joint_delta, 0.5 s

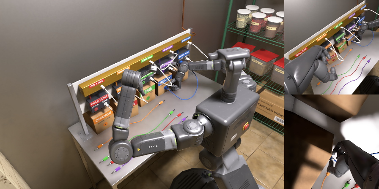R joints 80 46 -91 81 97 -59 131, 568 -176 49, 22 84 -49, -1 -50 -87, 10, tips 15 29 106, 18 65 108, 6 45 64, -10 43 57, -22 41 52. L joints 91 67 -30 115 109 -100 41, 327 258 425, -4 -30 -95, -94 35 -7, 18, tips 17 -24 106, 17 -70 108, 6 -43 74, -10 -40 66, -22 -39 59. Torso joints 309. Base. Camera -347 760 1103, 61 -46 -64, -64 -77 -6

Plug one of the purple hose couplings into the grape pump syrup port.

R505580491621478508547508t501494500i499506499m500499510r500498508l500499506 L585392306568490470765501t499501500i500500500m500500499r500500500l500500500 T501 B500500500
